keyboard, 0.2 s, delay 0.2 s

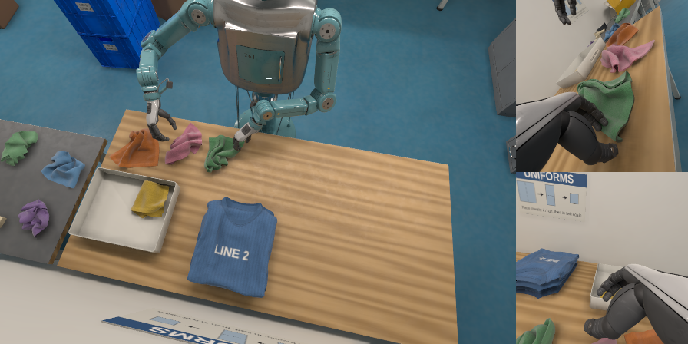R -365 980 560, 48 82 -31, -44 -9 -89, 45, tips 15 17 124, 21 76 125, 4 76 125. L -83 1173 610, -4 100 -3, 81 5 58, 34, tips 15 -22 124, 21 -71 126, 4 -72 125. Base. Camera 1982, -1 93 37, 100 1 0

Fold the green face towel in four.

R> x1 L> f4
